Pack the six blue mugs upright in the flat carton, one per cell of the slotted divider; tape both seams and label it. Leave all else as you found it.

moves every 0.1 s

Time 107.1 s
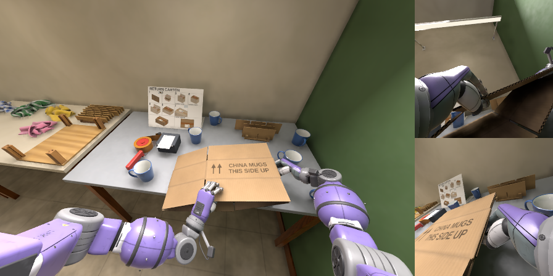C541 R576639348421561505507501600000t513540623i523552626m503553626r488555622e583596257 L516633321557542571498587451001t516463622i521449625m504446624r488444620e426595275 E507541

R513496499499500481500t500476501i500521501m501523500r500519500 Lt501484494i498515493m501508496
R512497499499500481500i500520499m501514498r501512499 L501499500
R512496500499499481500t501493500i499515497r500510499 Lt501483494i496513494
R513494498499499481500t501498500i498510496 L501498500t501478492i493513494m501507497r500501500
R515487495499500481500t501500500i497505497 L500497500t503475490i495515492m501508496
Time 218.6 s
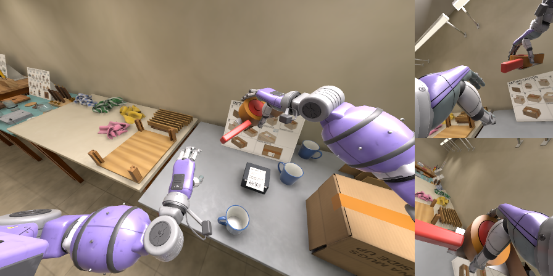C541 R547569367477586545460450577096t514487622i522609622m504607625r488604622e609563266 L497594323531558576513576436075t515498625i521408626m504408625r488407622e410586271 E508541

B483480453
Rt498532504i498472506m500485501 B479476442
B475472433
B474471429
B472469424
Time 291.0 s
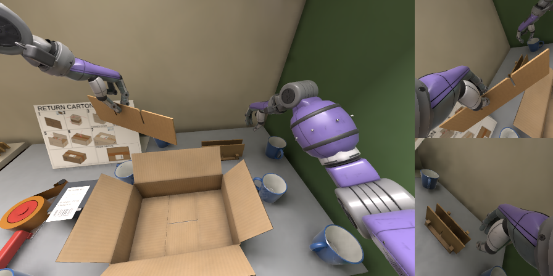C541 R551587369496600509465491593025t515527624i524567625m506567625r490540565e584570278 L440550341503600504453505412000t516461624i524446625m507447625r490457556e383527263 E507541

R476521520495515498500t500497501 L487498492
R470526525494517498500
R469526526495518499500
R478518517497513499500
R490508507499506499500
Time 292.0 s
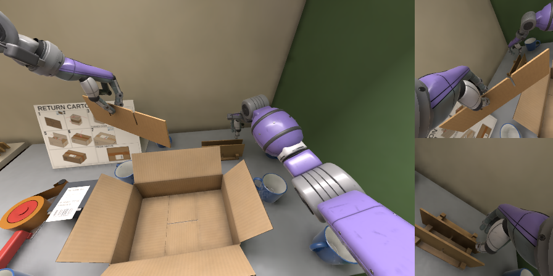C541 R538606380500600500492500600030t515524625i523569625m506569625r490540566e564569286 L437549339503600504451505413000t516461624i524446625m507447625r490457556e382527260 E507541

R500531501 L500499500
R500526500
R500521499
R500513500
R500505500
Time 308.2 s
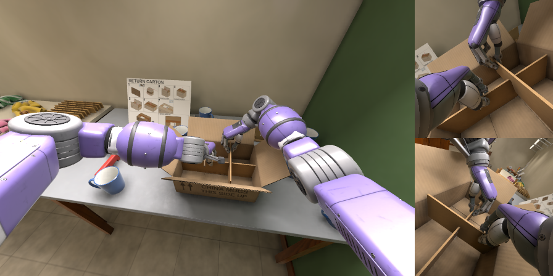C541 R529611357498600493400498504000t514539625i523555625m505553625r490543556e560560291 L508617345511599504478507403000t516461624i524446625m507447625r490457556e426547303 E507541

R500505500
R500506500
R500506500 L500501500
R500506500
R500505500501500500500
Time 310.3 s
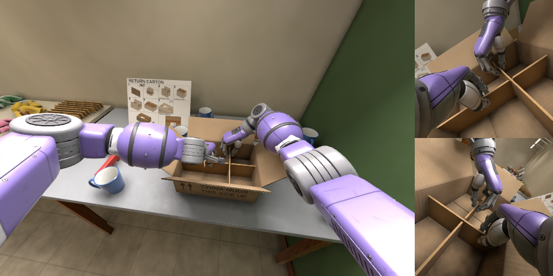C541 R529618357498600494400498504004t514537625i523557625m506555625r490543556e558561291 L508617345511599504478507403004t516463624i524443625m507445625r490457556e426548303 E507541

Rt500488499i500513500m500513500r500498506 Lt500512500i500488500m500486500r500502506
Rt500489499i500510500r500497507 Lr500503507
Ri500505500r500499506 Lt499506500r500502506
Rm501503500r500500504
Lr500500502
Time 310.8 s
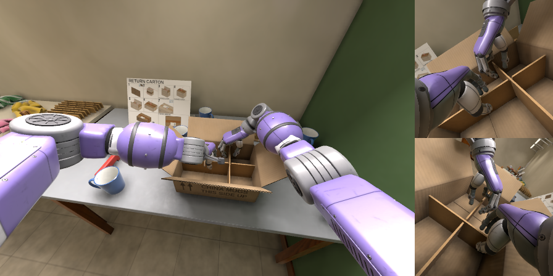C541 R529618357498600494400498504030t514524624i523569625m506569625r490541564e558561291 L508617345512599504478507403030t515476624i524431625m507431625r490460564e426548303 E507541

Li499500500
Rr500500501 Lr500500501
Rt501500500
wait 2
R499487500 L500488500
R499474500 L500474500
R500465500 L500465500e496477502
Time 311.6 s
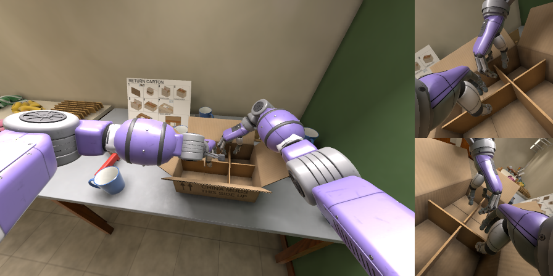C541 R529614357498600494400498504031t515524624i523569625m507570625r490541566e560561290 L508614345512599505478507403030t515476624i523431625m507431625r490460566e425545303 E507541

R501461499 L500461500
R500455500 L500455501
R500451500 L500451500
R500449500e506476506 L500449500e497470499
R500447500e508470507 L500447500e498468498
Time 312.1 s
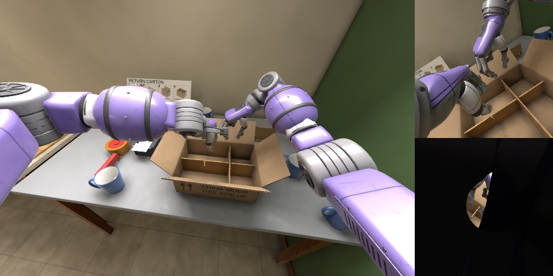C541 R529588357498600494400498504031t515524624i523569625m507570625r490541566e564555292 L508588345512599505478507403030t515476624i523431625m507431625r490460566e423531303 E507541

R500448500e508466507 L500448500e498471497
R500449500e506464506 L499449500e499474497
R500447500e501462506 L500447500e501473496
R500452499e497465505 L500452500
R500470499e497478503 L500470500
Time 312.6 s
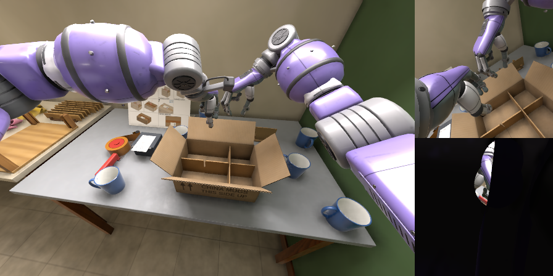C541 R529561357498600494400498504031t515524624i523569625m507570625r490541566e566536295 L507561345512599505478507403030t515476624i523431625m507431625r490460566e422517301 E507541

Re497493502 L500489500
R500500501
hold
B501499500
B507495500
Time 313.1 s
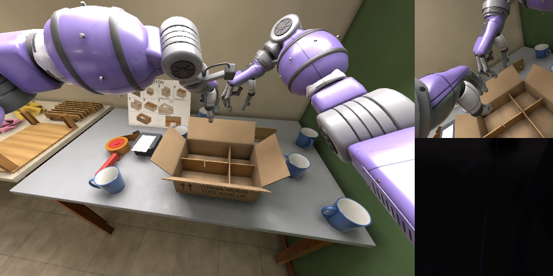C541 R529558357498600494400498504031t515524624i523569625m507570625r490541566e566534295 L507558345512599504478507403030t515476624i523431625m507431625r490460566e422515301 E507541

B519488499
B531480499
B540474499
B544471499
B543471499
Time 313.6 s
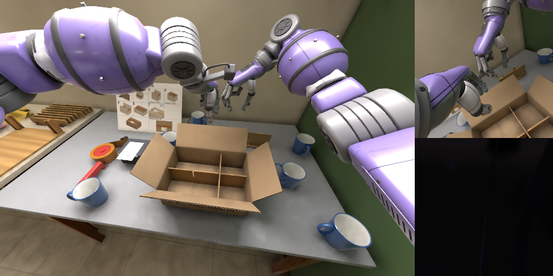C541 R529558357498600494400498504031t515524624i523569625m507570625r490541566e565534295 L507558345511599504478507403030t515476624i523431625m507431625r490460566e422515300 E507541

B537475499
B527482499
B513492500
hold
hold
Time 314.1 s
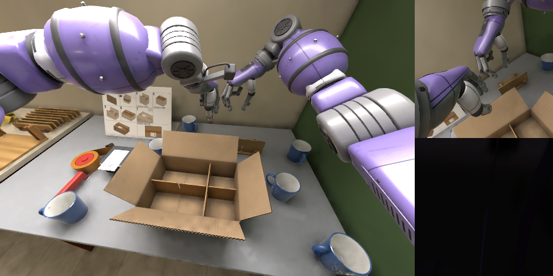C542 R529559357497600493400498504031t515524624i523569625m507570625r490541566e564534294 L507558345511599504478506403030t515476624i523431625m507431625r490460566e421515299 E507541

hold
hold
hold
hold
hold
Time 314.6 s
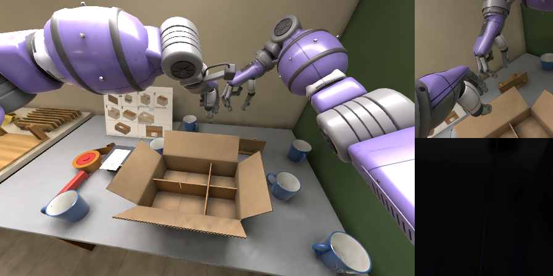C541 R529558357498600494400498504031t515524624i523569625m507570625r490541566e565534295 L507558345511599504478507403030t515476624i523431625m507431625r490460566e422515300 E507541

R505505502500508500500
R511512506500516500500
R515515507501519500500
R514513507501519499500
R513513506501520499500
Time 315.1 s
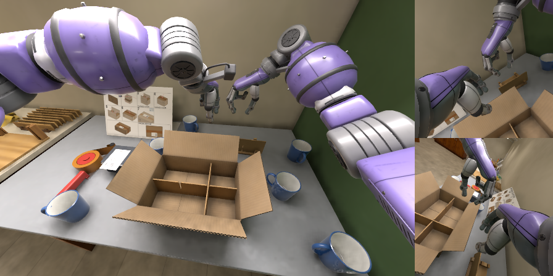C541 R533563359497600495403498525031t515524624i523569625m507570625r490541566e574543292 L507558345512599504478507403030t515476624i523431625m507431625r490460566e422515301 E507541

R512514506500519500500
R513514507500519500500
R514514507501519499500
R514514507501520499500
R513514507501519500500
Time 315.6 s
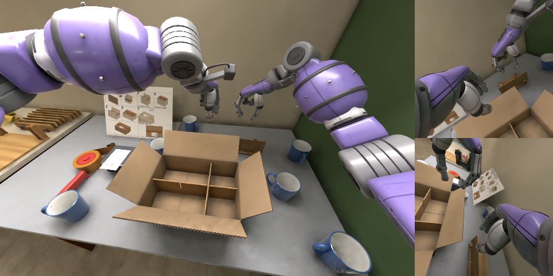C541 R541571363497600497421500561031t515524624i523569625m507570625r490541566e582552287 L507558345512599504478507403030t515476624i523431625m507431625r490460566e422515301 E507541

R513513507501519500500
R513513506501519499500
R512514506501519499500
R513514507500519499500
R515516508500519500500
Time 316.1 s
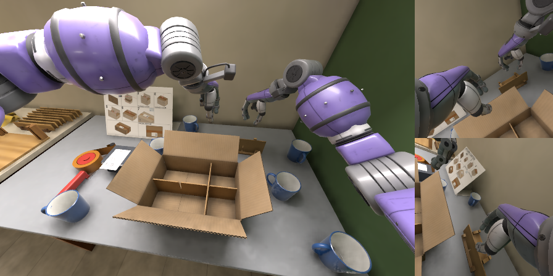C541 R548578367497600499447499585031t515524624i523569625m507570625r490541566e586557283 L507558345512599504478507403030t515476624i523431625m507431625r490460566e422515301 E507541

R517518509500519500500
R518518509500519499500
R518518509500519499500
R517519509500518499500
R518519510500519498500e500504497
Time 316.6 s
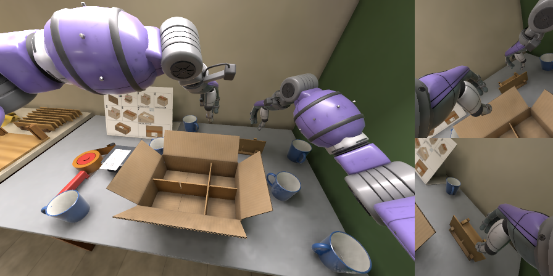C541 R557587371498600499477500597031t515524624i523569625m507570625r490541566e587562281 L507558345512599504478507403030t515476624i523431625m507431625r490460566e422515301 E507541

R518519509500519498500e499503499
R518518509501519499500
R517519509500519499500
R516517509500517499500
R510510506501511499500
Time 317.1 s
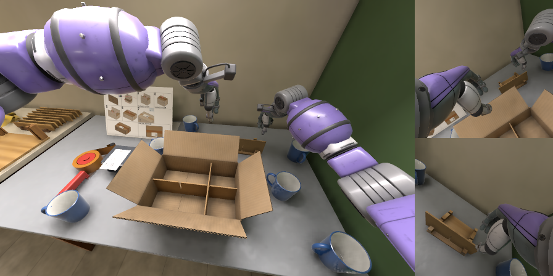C541 R567598377499600500515500599031t515524624i523569625m507570625r490541566e584563282 L507558345511599504478507403030t515476624i523431625m507431625r490460566e422515301 E507541

hold
hold
hold
R497518500
R494535500
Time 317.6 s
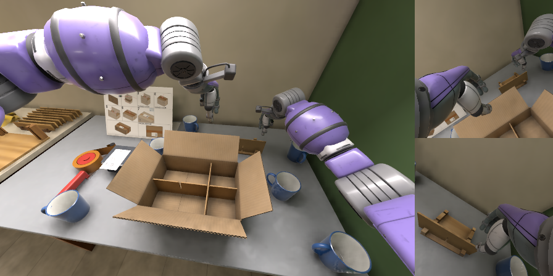C541 R568601377500600501519499598031t515524624i523569625m507570625r490541566e583565282 L507558345512599504478507403030t515476624i523431625m507431625r490460566e422515301 E507541

R494538500
R496530500500499500500
R498526499
R500522500
R500513500
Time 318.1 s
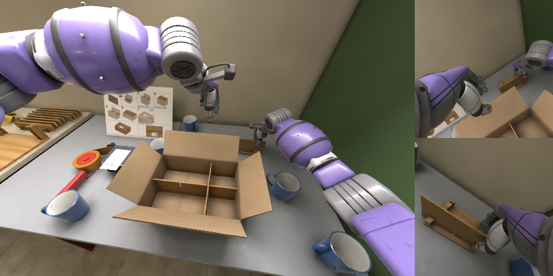C541 R566617377500600500518500598031t515524624i523569625m507570625r490541566e580571280 L507558345511599504478507403030t515476624i523431625m507431625r490460566e422515301 E507541

hold
hold
hold
Rt500502500i500498500m500498500
Rt500504500i500495500m500495500
hold
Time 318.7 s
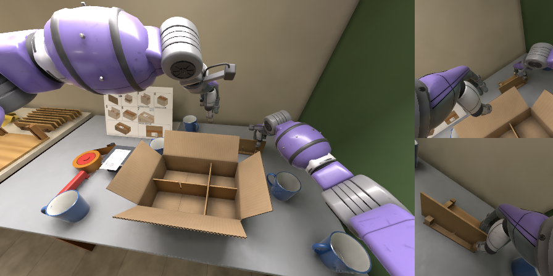C541 R566619377500600500518500598027t515526624i523567625m507568625r490541566e579571280 L507558345512599504478507403030t515476624i523431625m507431625r490460566e422515301 E507541

Rt500503500i500495500m500495500
Rt500503500i500495500m500495500
Rt500503500i500495500m500495500
Rt500503500i500495500m500495500
Rt500503500i500495500m500495500
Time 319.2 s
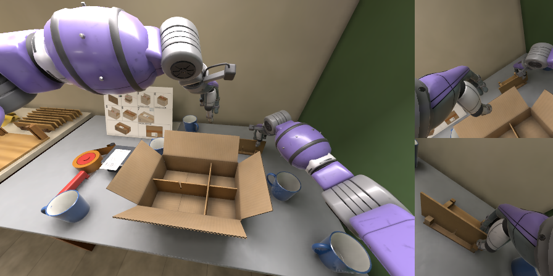C541 R566619377500600500518500598013t516531624i523559625m507559625r490541566e579571280 L507558345512599504478507403030t515476624i523431625m507431625r490460566e422515301 E507541

Rt499504500i500495500m500495500
Rt499504500i500495500m500495500
Rt500504500i500495500m500495500
Rt500504500i500495500m500495500
Rt500504500
